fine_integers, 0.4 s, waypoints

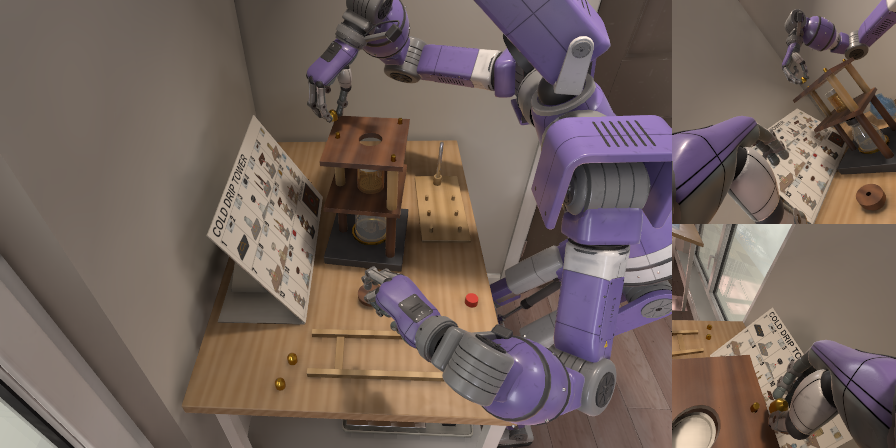R 514 -84 344, 1 -1 -100, 81 58 0, 13, tips 16 31 125, 24 60 125, 6 59 126, -10 41 61. L 408 294 197, 37 -47 -80, -49 63 -60, 64, tips 15 -7 124, 24 -87 126, 7 -87 125, -10 -40 66. Base. Camera 425 774 827, 8 -73 -68, -100 -6 -5
51447,-8436,34387,14282,27829,-106,1333,1632,3090,12456,2388,5963,12496,587,5883,12579,-1012,4125,6081,40848,29369,19687,-9112,26411,-8863,6422,1458,-741,12441,2354,-8666,12592,662,-8660,12508,-962,-4017,6648,0,0,0

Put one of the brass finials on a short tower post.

50347,-6903,32987,13863,28167,-1,0,1628,3616,12340,2363,5925,12457,612,5556,12410,-1010,4127,6105,40825,29372,19662,-9112,26409,-8858,6350,1471,-812,12438,2356,-8662,12595,661,-8674,12510,-1046,-4019,6673,-38,-2,2
